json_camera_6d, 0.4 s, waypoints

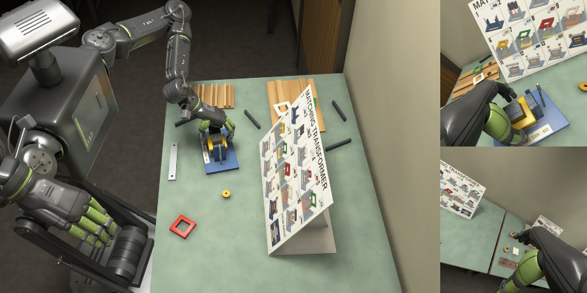R -254 143 861, 6 64 77, 98 12 -18, 96, tips 15 -12 123, 21 106 124, 4 106 125, -13 107 122, -28 104 102. L -9 -24 1543, 10 79 61, -99 16 -3, 66, tips 15 -5 125, 24 -86 125, 6 -85 126, -10 -43 56, -21 -41 51. Base. Camera 1234, -6 -64 -77
{"right": {"position": [-0.254, 0.143, 0.861], "rotation": [0.208, -0.761, 0.614, 0.976, 0.121, -0.181], "gripper": 0.096, "thumb": [0.015, -0.012, 0.123], "index": [0.021, 0.106, 0.124], "middle": [0.004, 0.106, 0.125], "ring": [-0.013, 0.107, 0.122], "little": [-0.028, 0.104, 0.102]}, "left": {"position": [-0.009, -0.024, 1.543], "rotation": [0.121, 0.597, -0.793, -0.987, 0.155, -0.033], "gripper": 0.066, "thumb": [0.015, -0.005, 0.125], "index": [0.024, -0.086, 0.125], "middle": [0.006, -0.085, 0.126], "ring": [-0.010, -0.043, 0.056], "little": [-0.021, -0.041, 0.051]}, "base": [0.000, 0.000, 0.000]}

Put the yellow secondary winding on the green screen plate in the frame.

{"right": {"position": [-0.254, 0.142, 0.861], "rotation": [0.208, -0.760, 0.615, 0.976, 0.121, -0.181], "gripper": 0.096, "thumb": [0.015, -0.012, 0.123], "index": [0.021, 0.106, 0.124], "middle": [0.004, 0.106, 0.125], "ring": [-0.013, 0.107, 0.122], "little": [-0.028, 0.104, 0.102]}, "left": {"position": [-0.010, -0.026, 1.543], "rotation": [0.126, 0.591, -0.797, -0.987, 0.155, -0.041], "gripper": 0.068, "thumb": [0.015, -0.006, 0.125], "index": [0.024, -0.088, 0.125], "middle": [0.006, -0.089, 0.126], "ring": [-0.010, -0.039, 0.068], "little": [-0.022, -0.040, 0.058]}, "base": [0.000, 0.000, 0.000]}
